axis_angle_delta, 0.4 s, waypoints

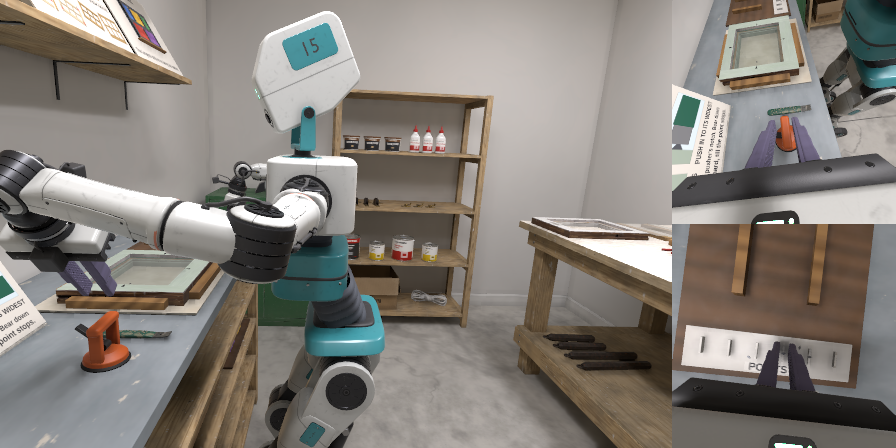R 397 -480 32, 27 0 -96, 1 -100 0, 16. L 390 379 146, 4 -64 -76, -100 -5 0, 29. Base. Camera -1 1031 412, -2 -98 -21, -100 1 4

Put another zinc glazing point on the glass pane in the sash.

right position: 0.0 0.0 0.0; rotation: -0.17 -0.98 -0.08 0.1; gripper: 0.9
left position: 0.0 0.0 0.0
base: 0.0 0.0 0.0
